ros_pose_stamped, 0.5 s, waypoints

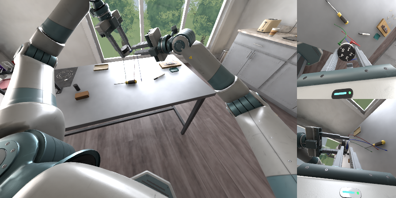R 608 320 1198, 20 93 -31, 27 -36 -89, 21. L 617 390 1178, 29 -26 -92, 94 -10 32, 60. Camera 130 35 1398, 63 28 -72, 40 -92 0
right_pose: {position: {x: 0.6075, y: 0.3204, z: 1.1976}, orientation: {x: -0.808, y: -0.057, z: -0.161, w: 0.564}}
right_gripper: {position: 0.0206}
left_pose: {position: {x: 0.6174, y: 0.3903, z: 1.1778}, orientation: {x: 0.740, y: 0.643, z: 0.026, w: 0.196}}
left_gripper: {position: 0.0596}

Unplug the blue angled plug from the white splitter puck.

right_pose: {position: {x: 0.6136, y: 0.3427, z: 1.1895}, orientation: {x: -0.807, y: -0.057, z: -0.162, w: 0.565}}
left_pose: {position: {x: 0.6173, y: 0.3903, z: 1.1781}, orientation: {x: 0.740, y: 0.643, z: 0.026, w: 0.196}}
left_gripper: {position: 0.0495}
